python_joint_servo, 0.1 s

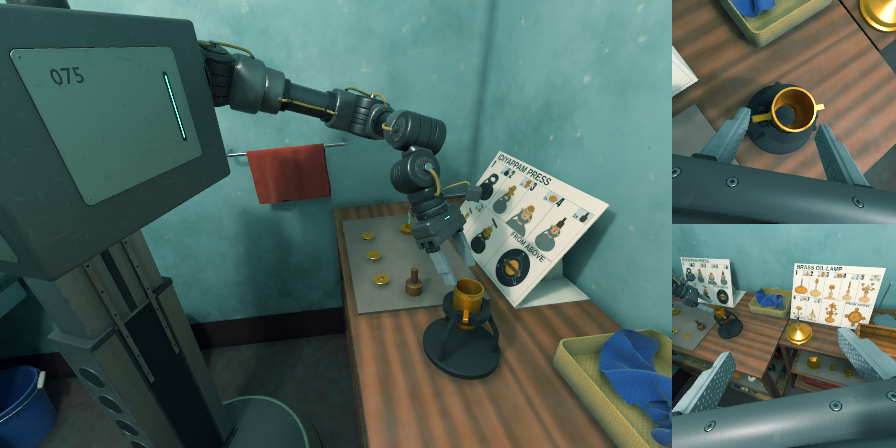R joints 37 100 -27 110 -34 33 -100, 489 -466 526, 62 63 -47, 74 -67 7, 110. L joints 63 40 -74 104 -61 -35 -71, 587 195 195, 46 -24 -85, -46 -89 1, 70. Torso joints 843. Base. Camera 533 -343 586, -30 83 -48, 95 30 -8
right.servo_j([0.651, 1.744, -0.479, 1.913, -0.587, 0.580, -1.750])
right.gripper.move(0.110)
left.servo_j([1.094, 0.700, -1.288, 1.808, -1.058, -0.603, -1.246])
left.gripper.move(0.070)
torso.move(0.843)
base.move(0.000, 0.000, 0.000)

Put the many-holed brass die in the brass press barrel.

right.servo_j([0.650, 1.742, -0.473, 1.912, -0.592, 0.581, -1.750])
left.servo_j([1.080, 0.794, -1.310, 1.954, -1.142, -0.703, -0.992])
torso.move(0.842)
